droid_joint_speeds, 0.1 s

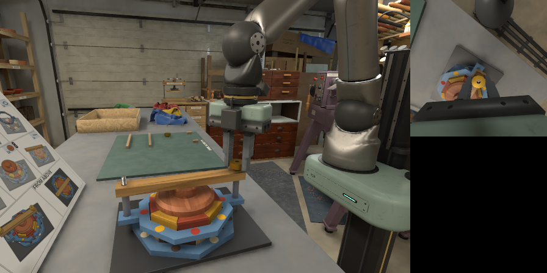R joints -17 18 0 110 0 52 156, 480 133 125, 0 0 -100, -65 76 0, 29. Torso joints 520. Base. Camera 646 516 293, -24 -93 -27, -97 24 1

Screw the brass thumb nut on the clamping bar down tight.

[-0.02, -0.01, -0.01, 0.01, 0.00, 0.00, 0.09, 0.83, 0.000, 0.000, 0.000, 0.00]
